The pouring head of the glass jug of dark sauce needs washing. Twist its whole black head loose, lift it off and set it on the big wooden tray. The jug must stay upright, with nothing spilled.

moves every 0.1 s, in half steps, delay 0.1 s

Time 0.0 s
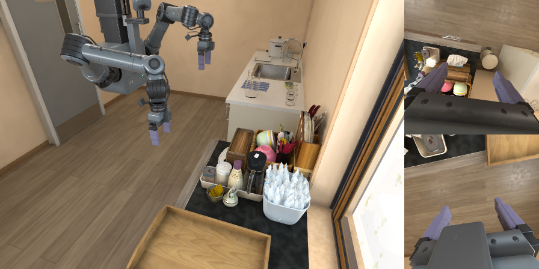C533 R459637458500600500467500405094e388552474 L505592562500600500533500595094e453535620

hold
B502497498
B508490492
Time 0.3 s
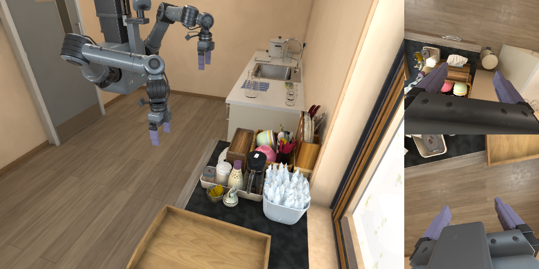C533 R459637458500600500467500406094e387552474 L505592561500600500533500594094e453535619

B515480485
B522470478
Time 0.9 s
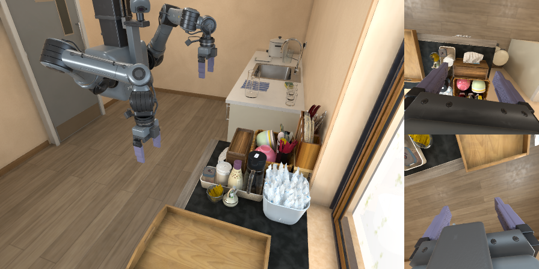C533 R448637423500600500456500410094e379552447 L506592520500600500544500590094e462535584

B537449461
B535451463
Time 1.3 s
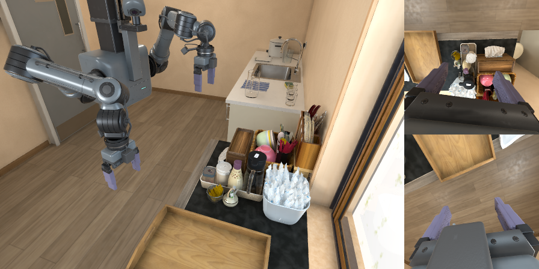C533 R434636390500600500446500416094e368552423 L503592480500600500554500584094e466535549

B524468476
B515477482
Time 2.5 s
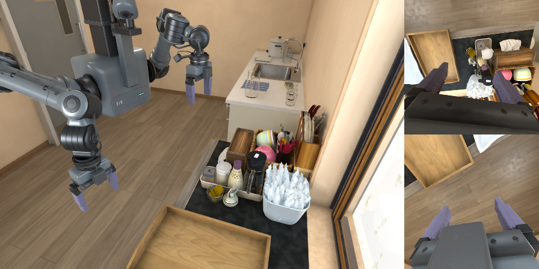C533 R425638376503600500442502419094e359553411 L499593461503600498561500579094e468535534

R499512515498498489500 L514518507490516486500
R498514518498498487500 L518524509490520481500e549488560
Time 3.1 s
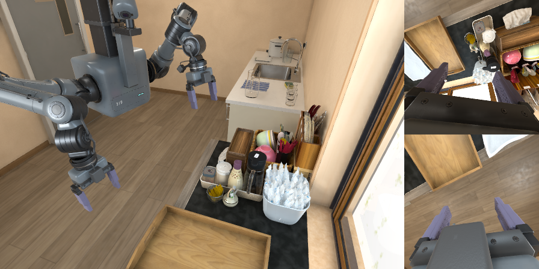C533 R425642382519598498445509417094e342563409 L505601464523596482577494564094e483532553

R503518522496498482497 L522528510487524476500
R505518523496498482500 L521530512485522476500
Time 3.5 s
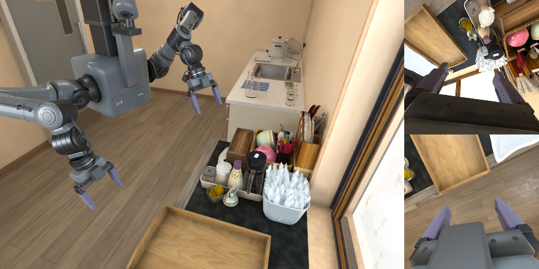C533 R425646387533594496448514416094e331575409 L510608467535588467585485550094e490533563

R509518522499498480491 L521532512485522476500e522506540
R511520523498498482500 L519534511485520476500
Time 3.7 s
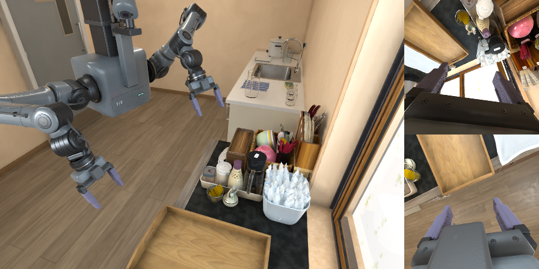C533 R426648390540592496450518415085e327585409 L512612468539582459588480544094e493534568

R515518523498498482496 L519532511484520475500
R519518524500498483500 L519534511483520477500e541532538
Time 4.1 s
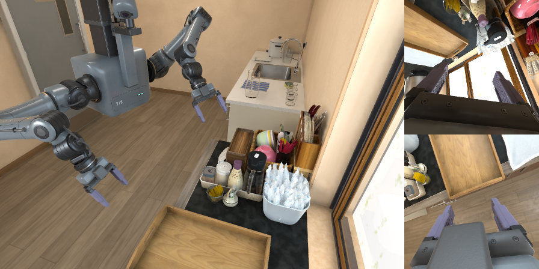C533 R430652395552585496454524414078e323606410 L516619470546568442589469534094e501541576

R528518523500500483496 L517534512482516474500
R532518524500498483500 L516534510480514474500e546558531
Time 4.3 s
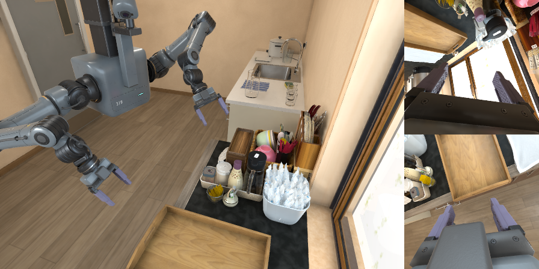C533 R434654397558581496456527414074e323613411 L518623472548559435587462530094e506545579

R534518523500498481496 L515534512478512473500e553578536
R541516523500496481500 L512534513479508471500e553588536
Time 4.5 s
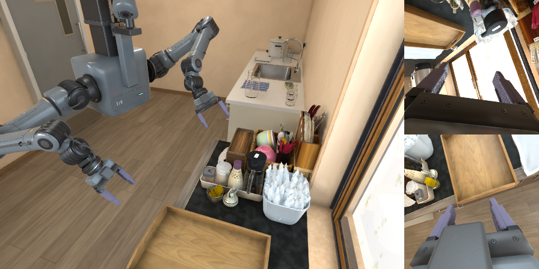C533 R437656400564577496459530414070e323619413 L519627473550548428585456530094e511554583

R543516522500496481496 L510532512481504470500e546590531
R543514517502496484500 L509524510486500469500e534578517
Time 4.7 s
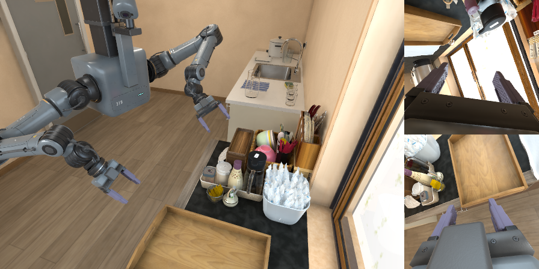C533 R442658402569572497462533413066e323623414 L520630474554537424580449532094e517563587

R540512519501496485500 L505522508491496471500e521552501
R541510517501494485497 L506518506495490473500e510522472
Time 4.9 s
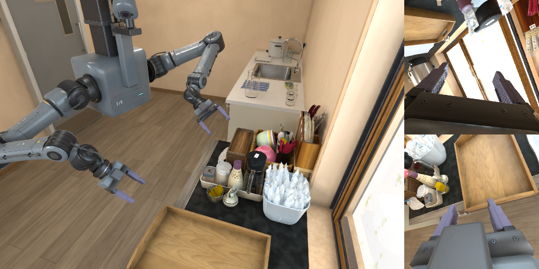C533 R447659404573569499466535413066e324626414 L521633475559528424573441535094e519569587

R544512518501492485500 L508516507500486470500e499494438
R549512518501492485496 L505512504506484470500e506514443
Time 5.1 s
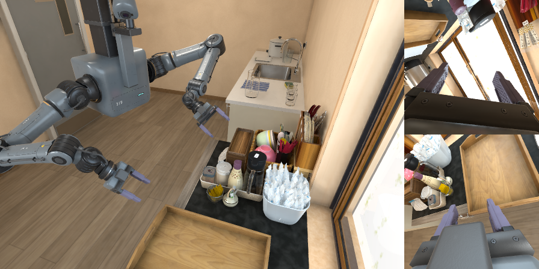C533 R451661406576564501470537412063e326629414 L522635476566521428564434539094e519570581

R551512518500492487500 L504506499513482475500e521574482
R549512518500492487497 L505506498517482483500e531618515
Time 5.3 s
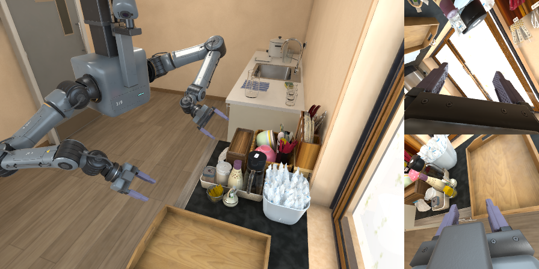C533 R457662408579561504475539411059e330634414 L522636476572518433555426539094e522578579

R549512518500490487500 L508502496520484486500e522632521
R549512518500488489497 L511502493523488489500
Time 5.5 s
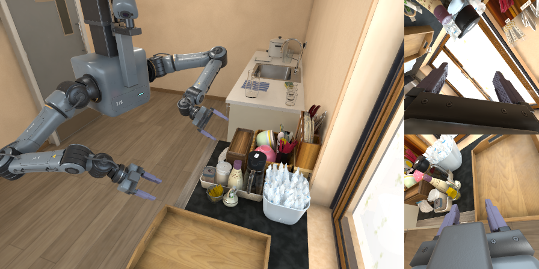C533 R463664410582557507480540411056e333639415 L523636476577519439548421537094e524593581

R550508516500488489500 L513504492525490494500
R551508518498488489497 L515504493527492497500
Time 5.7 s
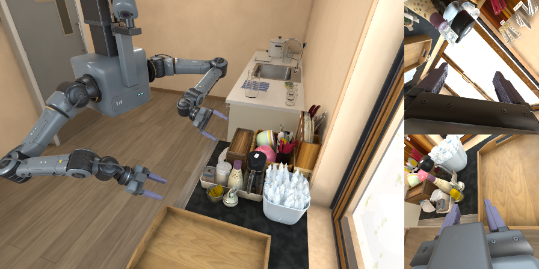C533 R468665412584553511486540410053e338643415 L525637475580523445545416531094e524608583

R549510518498488489500 L516504491528494499500
R549508518497486490497 L517504487528498504500
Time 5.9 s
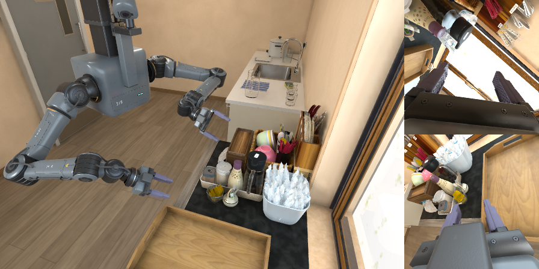C533 R474666414585550514492540409050e343646416 L527638475582529450544413522094e521621584

R550508516497486490500 L519506488530500506500
R549508518497486490497 L524506487529500508500
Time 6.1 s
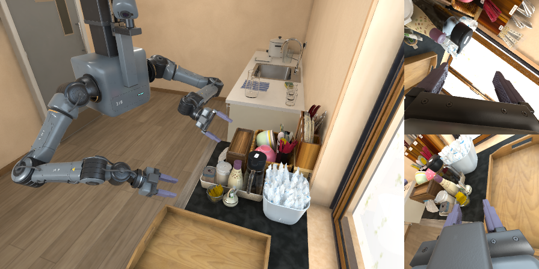C533 R481667417586546520500539408044e348649416 L530639473580539455548413510094e516635582

R550508520496486492500 L526508486530502511500
R550508516495486492497 L528510487531506513500
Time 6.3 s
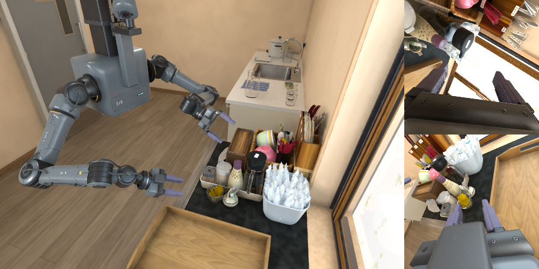C533 R485668418587545523505538408044e353651417 L532640472579546458551414502094e509647577

R550508516495486492500 L529510489531508515500
R549508518494486494500 L529510489528508516500
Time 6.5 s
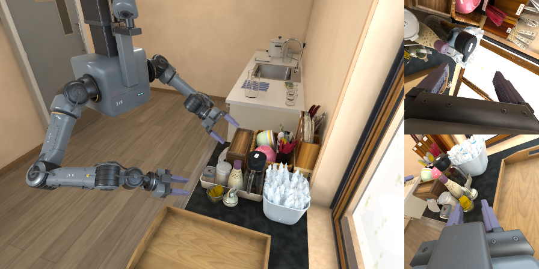C533 R490669420587542527511536407041e359653417 L535641471574555462556418490094e501656570

R549506518492486493500 L530512487527510518500
R550506516492486493500 L530512487527512520500
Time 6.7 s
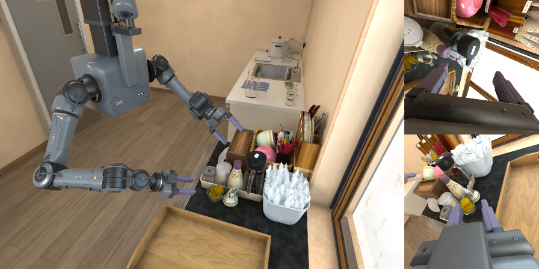C533 R496669422586541530517532407041e365654417 L539642469568564466561424479094e495660561

R547508517492486493500 L529512489527512520500
R549508518491486495500 L529512489525512520500
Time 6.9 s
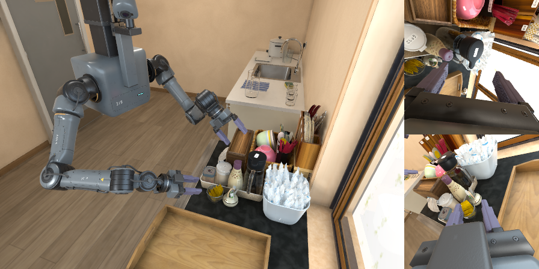C533 R501670424585539534523529407041e370654417 L542644468561573470566432469094e490661553

R549508518491486495500 L529512489522512521500
R549508518491488495500 L529512489522514523500
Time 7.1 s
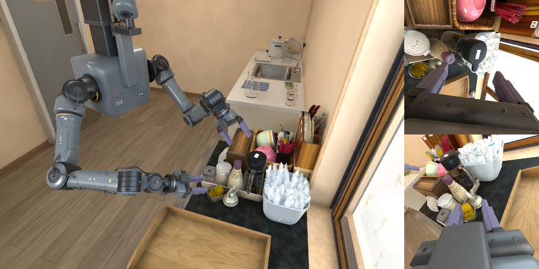C533 R507671426584539537529525408041e377653418 L545646467553580474570441460094e488659546

R549508518489488496500 L527514489521516525500
R550508516489488496500 L527512491521516525500
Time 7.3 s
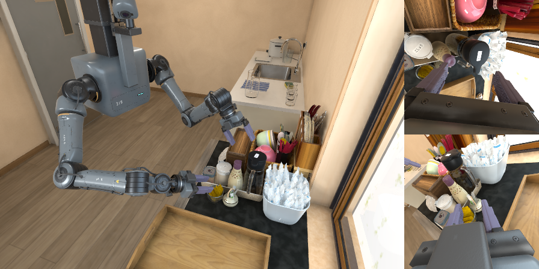C533 R512672428583539540534521408041e383652418 L548647466543587478572451451094e487655539

R548508515489488496500 L529512489521514525500
R547508517489488496500 L529512489519514524500
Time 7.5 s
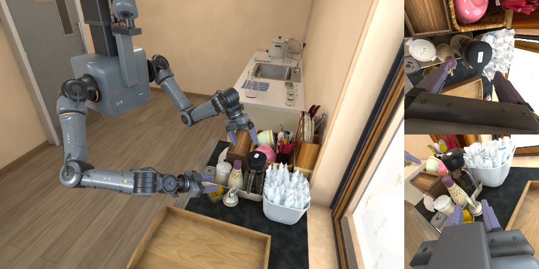C533 R518673429582539542539517409041e389651418 L551649465534593483573463443094e488649533

R550508516486490497500 L529512491519516524500
R550510516486490497500 L529510491518518526500
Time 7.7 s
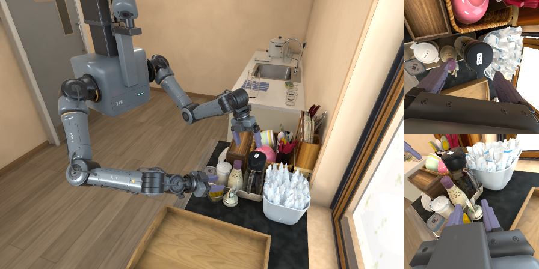C533 R523674431580541543543512410041e395649419 L555650463524596488572474436094e490642529

R548508515486490497500 L529510491516516525500
R547508517488490498500 L524508494513512522500
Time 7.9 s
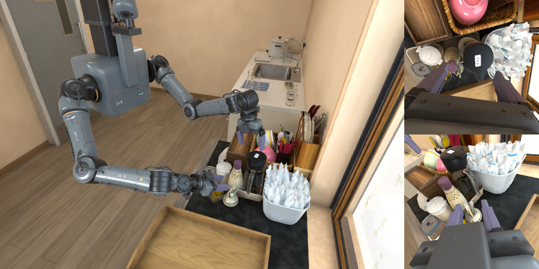C533 R529675433579542545546506412041e401646420 L558651462513599493570486430094e494633526

R547508517487492500500 L515508495509510516500
R541508515487492500500 L510506497505506510500
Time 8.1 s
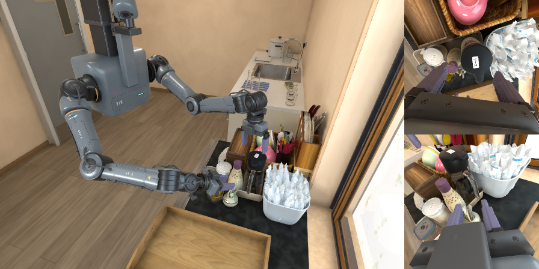C533 R534676435578544545549502413041e407643422 L560652462506600497568493427094e496626525

R536508511490494498500 L505504498504504506500
R529506508492496499500 L504502499503502503500
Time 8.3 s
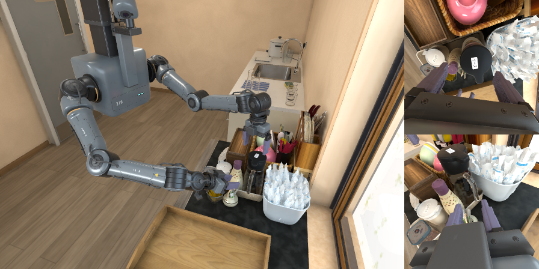C533 R538677436577545546552498415041e412641424 L560652462504600498567496426094e498622524

R521504507494496500500 L504500499501502503500
R515502505494496500500 L504502499501502504500
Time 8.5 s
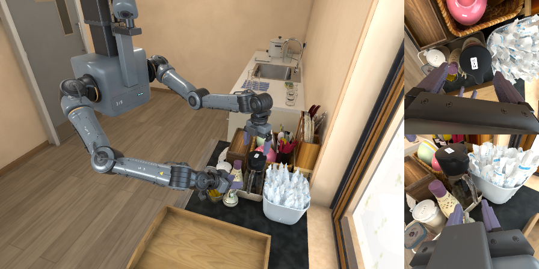C533 R540677437576546546553496415041e416639425 L561653462502600499566498425094e498621524

R511502504 L504502499502502505500
R508502503
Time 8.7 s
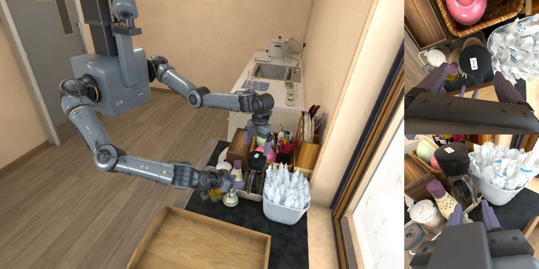C533 R542677438576547546554495416041e417638425 L561653461500600500566500425094e499618524

hold
L500500500
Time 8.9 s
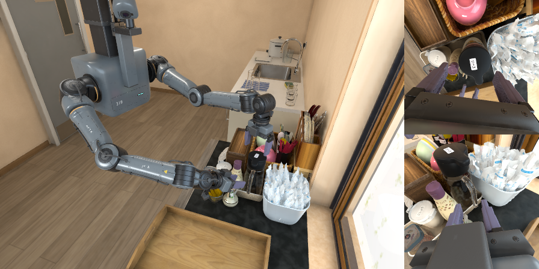C533 R542678438576547546554495416041e418638426 L561653462500600500566500425094e499617524

hold
hold
hold
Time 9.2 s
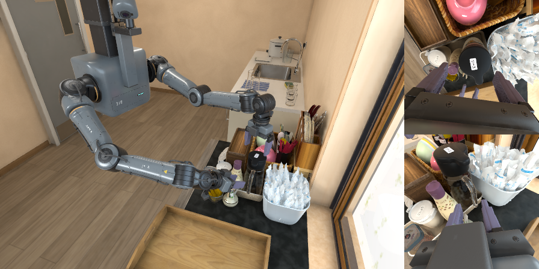C533 R542678438576547546554495416041e418638426 L561653461500600500566500425094e499617524

R515508505 L506520500
R531518513498502499500 L513542500
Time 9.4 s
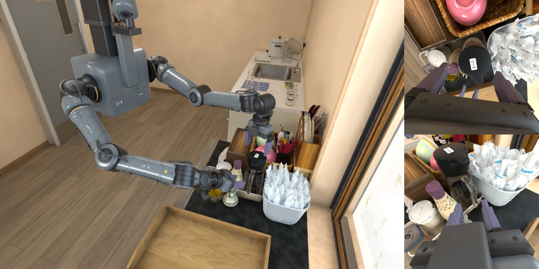C533 R543678438576547546554495416041e419637427 L562654461500600500566500425094e499617524

R543524522 L515550501500498500500
R545528523500502500500 L508550501
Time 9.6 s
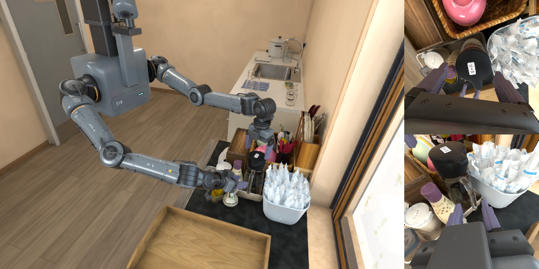C533 R548681440576547545553494416041e424635431 L563660462500600500566500425094e500616525

R544524520 L503548499
R537524520 L501548498
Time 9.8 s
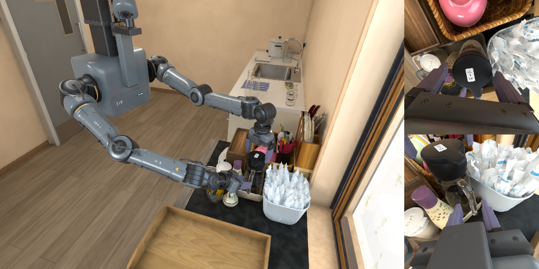C533 R553684442576547545553494415041e431631437 L564665462500600500566500425094e500617525

R529520519e555462560 L500542500
R523516513e544472556 L500536500
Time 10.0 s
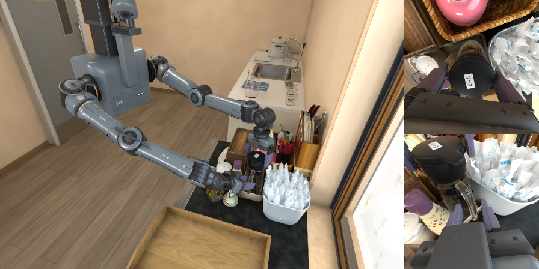C533 R556686445576546545553494415041e438627444 L564670462500600500566500425094e500618526

R514508503e524486539 L500520500
hold
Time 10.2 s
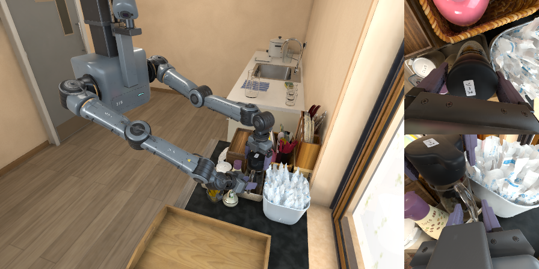C533 R558687445576547545553494415041e441625448 L564673462500600500566500425094e500619526

L501500498
R500502500500502500460 L499502497500500500460
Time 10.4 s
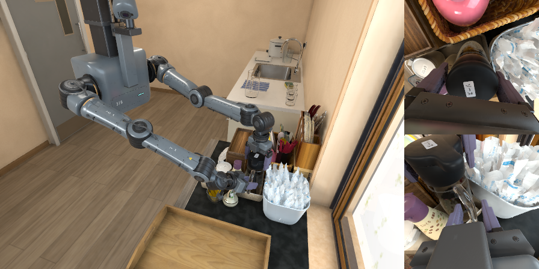C533 R558687445576547544553494415041e441625448 L564673461500600500566500425094e500619526

L500500500500500500460
L500498500500500500460
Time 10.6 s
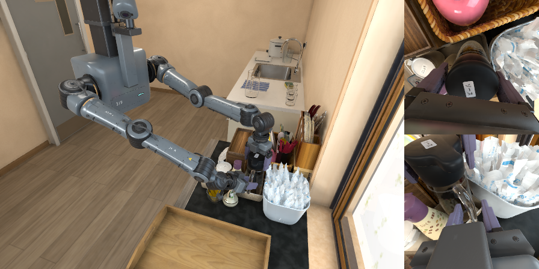C533 R558687445577547544552494415041e441625448 L564673461500600500566500425094e500618526

hold
L500500500500500500460
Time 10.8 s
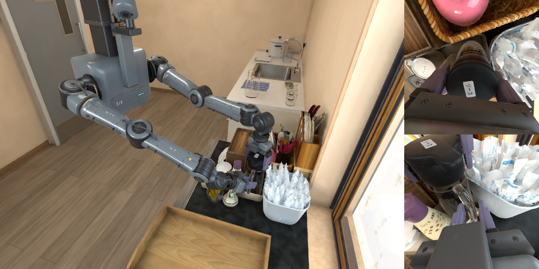C533 R558687445577547544552494415015e441625448 L564673461500600500566500425082e500619526

L500500500500500500490
L500500500500500500490
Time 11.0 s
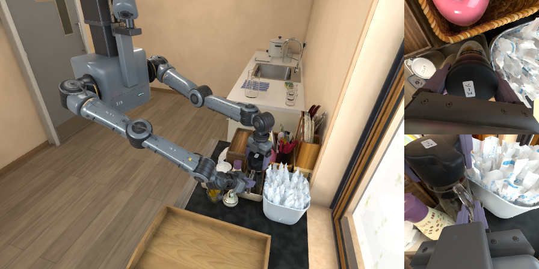C533 R558687445577547544552494415013e441625448 L564673461500600500567500425082e500618525

L500500500500502500490
hold
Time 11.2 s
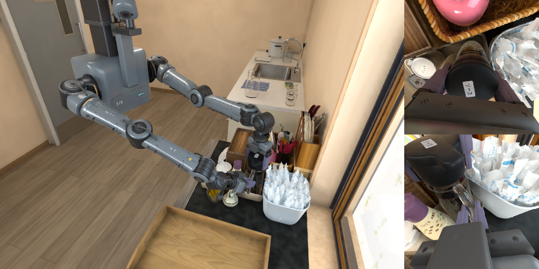C533 R558687445577547544552494415013e441625448 L564673461500600500567500425082e500618525

hold
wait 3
L500500500500490500500
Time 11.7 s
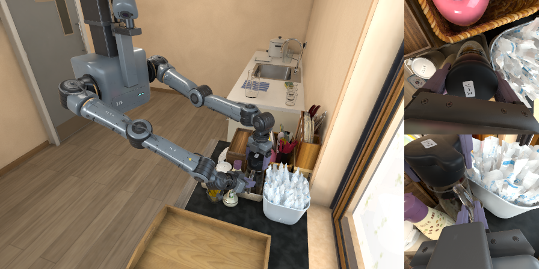C533 R558687445577547544552494415013e441625448 L564673461500600500567500425082e500618525

L500500500500476500500
L500500500500458500500
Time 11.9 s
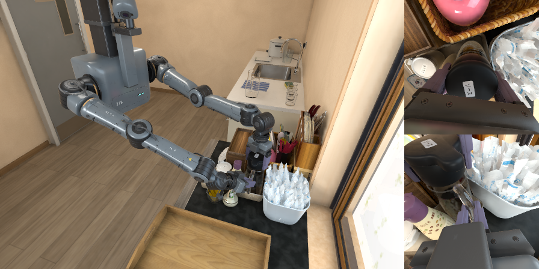C533 R558687445577546544552494415013e441625448 L564673461500600500569500428082e500619525

L500500500500442500500
L502500501500426500500
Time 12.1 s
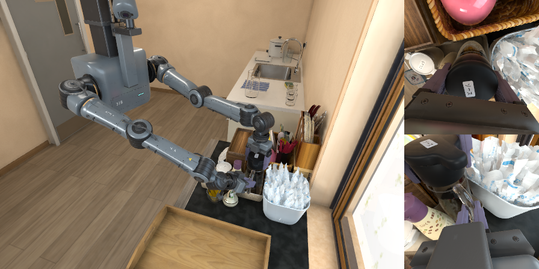C533 R558687445577546544553494415013e441625448 L564673461500600500580500440082e499619525

L502500501500416500500
L500498500500404500500
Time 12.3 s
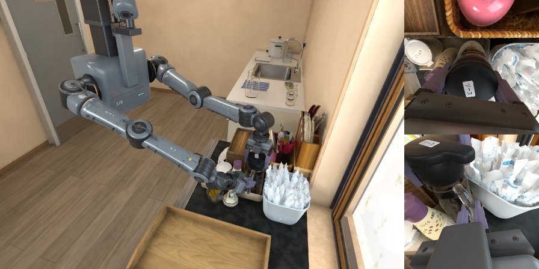C533 R558687445577546544552494415013e441625448 L564673461500600500593500464082e498619524

L500498500500392500500e493478485
L500498500500390500500
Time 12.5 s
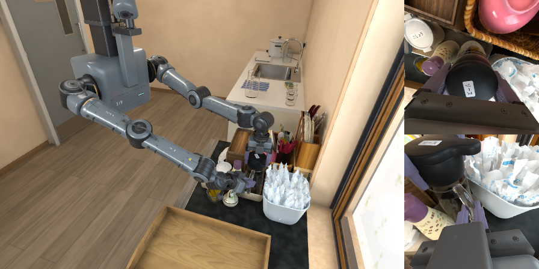C533 R558687445577546544552494415013e441625448 L564673461500600500600500502082e498617523

L500498500500392500500
L500498500500392500500e502480494
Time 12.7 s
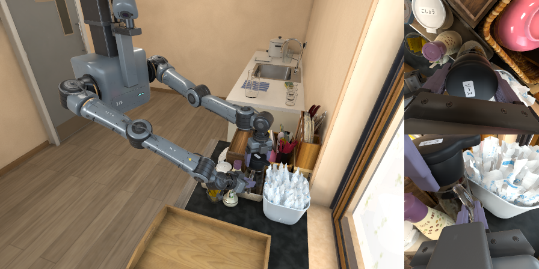C533 R558687445577546544552494415013e441625448 L564673461500600500591500542082e497613521

L500498500500392500500e500498500
L502498501500392500500e499502502
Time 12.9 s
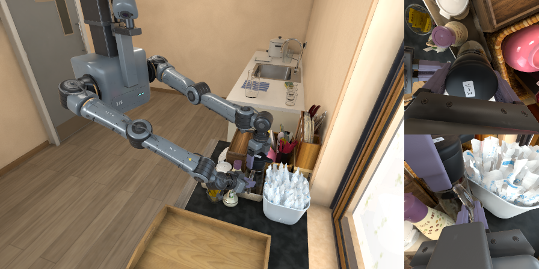C533 R558687445577546544552494415013e441625448 L564673461500600500566500575082e497613521

L502498501500390500500e502500501
L500498500500390500500e501494498
